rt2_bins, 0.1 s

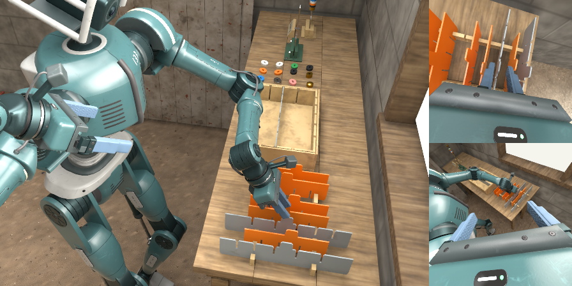R 273 -244 541, 36 73 -58, 90 -43 1, 110. L 543 57 134, 53 14 -84, 26 -97 0, 26. Base. Camera 694 -680 1031, -32 67 -67, 90 44 0

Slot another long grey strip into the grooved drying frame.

0 128 128 128 128 128 128 0 130 129 122 128 128 128 194 128 128 128
